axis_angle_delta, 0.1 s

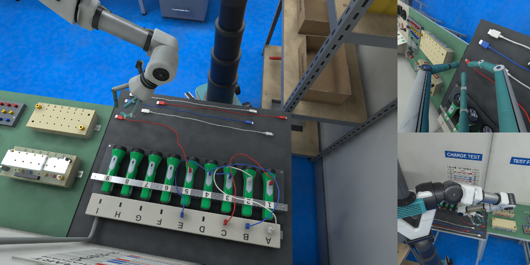R 157 -519 871, -24 -59 -77, 51 60 -62, 24, tips 0 -19 200, 17 9 200, -16 9 200. Base. Camera 668 -429 1594, -39 17 -91, 40 92 0

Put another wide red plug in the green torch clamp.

position: -0.6 -0.7 -2.7; rotation: -0.16 0.98 0.13 9.5; gripper: 2.4; index: 0.0 -0.1 0.0; middle: 0.1 -0.1 0.0
base: 0.0 0.0 0.0
